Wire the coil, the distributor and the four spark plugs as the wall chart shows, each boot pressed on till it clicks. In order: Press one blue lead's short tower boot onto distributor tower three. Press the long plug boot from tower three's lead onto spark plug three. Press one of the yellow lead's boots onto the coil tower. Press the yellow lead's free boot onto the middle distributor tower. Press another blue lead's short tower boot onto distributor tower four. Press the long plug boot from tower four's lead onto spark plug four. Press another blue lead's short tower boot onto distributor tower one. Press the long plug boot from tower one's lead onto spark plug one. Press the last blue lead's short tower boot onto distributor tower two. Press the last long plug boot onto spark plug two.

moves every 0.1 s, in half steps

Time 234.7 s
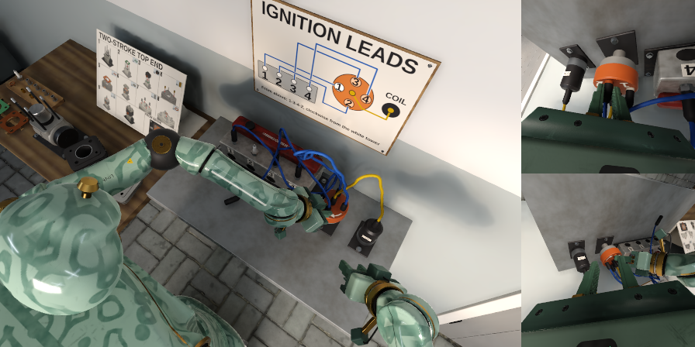C560 R548686300483576562406468513034e545641194 L544707345563572530456501590015e446645352

L500500500
L500498500
hold
hold
hold
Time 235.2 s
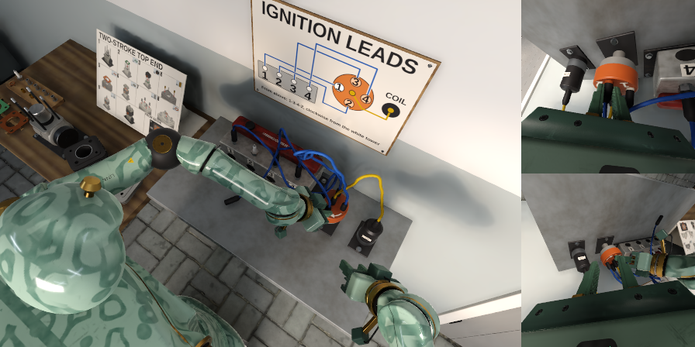C560 R548686300483577562406468513034e545641194 L544707345561574529456501590015e446645351

L498498500500500500512
hold
hold
hold
L498496498
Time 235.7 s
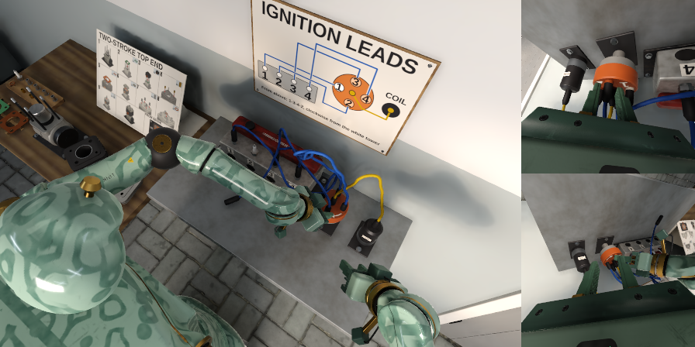C560 R549686300483577562406468513034e545641194 L544707345561574529456501590027e446644351

L483482491e489488513
L465468483
L449464478
L440466472
L434474467
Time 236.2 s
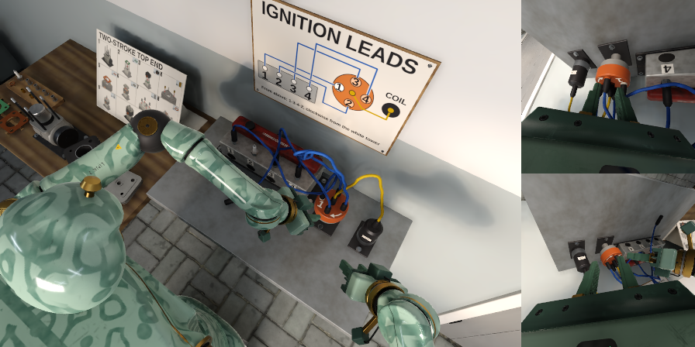C560 R549686300483576562406468513034e545641194 L532699339561573529456501590027e441636357

L428482471500498502503
L404486491502488506500
L381484511505478512500
L375484533503474512500
L378484551499474512500e431458537
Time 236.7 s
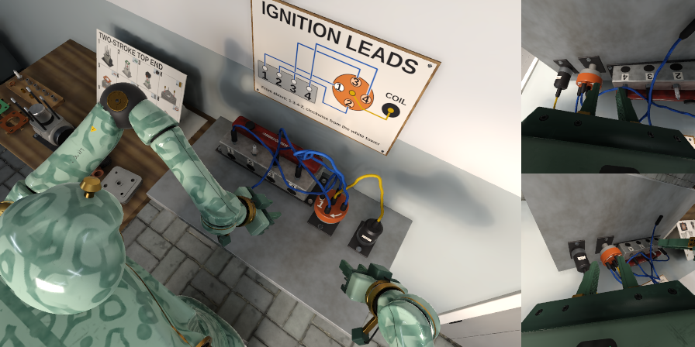C560 R549686300483576562406468513034e545641194 L503694341551576539443496582030e430623363

L379484561497476510500e416470546
L383484564496480506503
L385484566494480504500
L385486566492480503500
L385488566490482499500
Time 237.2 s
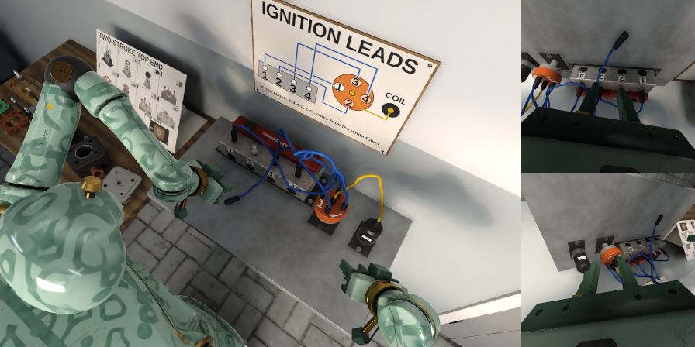C560 R549686300483576562406468513034e545641194 L472690359542580543429499571033e402617375

L387490566490484497500
L387490566488484495500
L385490564488486493500
L387492564489488491500
L387492568489490489500
